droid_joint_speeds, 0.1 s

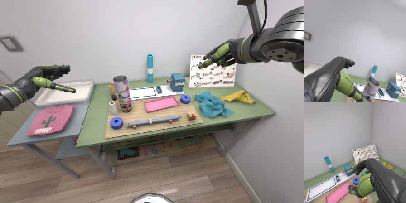R joints 104 54 -69 121 62 -83 112, 506 -158 1140, 44 54 -72, 83 -55 10, 39, tips 15 19 124, 24 73 125, 6 74 125, -10 40 66, -21 39 60. L joints -6 56 38 129 67 -51 65, 452 346 1083, 62 -67 -42, -78 -51 -35, 96, tips 15 12 123, 21 -106 124, 4 -106 125, -13 -107 122, -28 -104 102. Torso joints 328. Base. Head 4 42. Camera 104 6 1304, 74 5 -67, 7 -100 0

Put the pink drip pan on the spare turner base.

[-0.33, 0.18, -0.15, 0.00, 0.04, 0.28, -0.73, 0.73, 0.000, 0.014, -0.005, 0.000, 0.000, 0.000, 0.000, 0.000, 0.000, 0.001, 0.001, -0.010, 0.000, 0.000, 0.000, 0.00, 0.00, 0.00, 0.00, 0.00, 0.00, 0.00, 0.00, 0.000, 0.000, 0.000, 0.000, 0.000, 0.000, 0.000, 0.000, 0.000, 0.000, 0.000, 0.000, 0.000, 0.000, 0.000, 0.000, 0.000, 0.000, 0.00, 0.00, 0.00]
